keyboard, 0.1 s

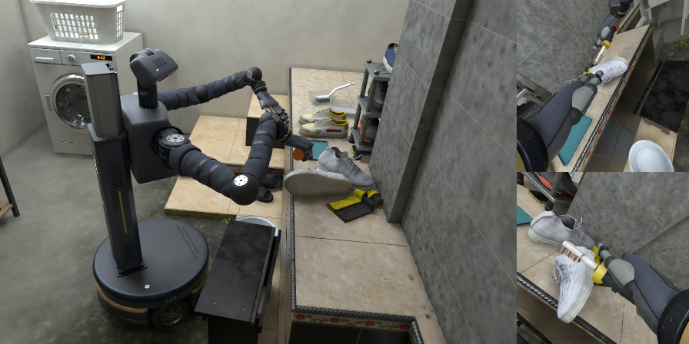R 211 730 1263, 20 98 -1, 98 -20 9, 0, tips 65 96 78, 21 44 89, 5 39 83, -11 37 78, -29 43 69. L 73 707 1557, 0 98 -20, -70 14 70, 30, tips 55 -104 75, 27 -143 97, 4 -153 102, -18 -145 98, -40 -123 85. Base. Camera 1564, 3 53 85, 100 -6 0

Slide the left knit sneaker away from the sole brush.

B -2 0 0.7
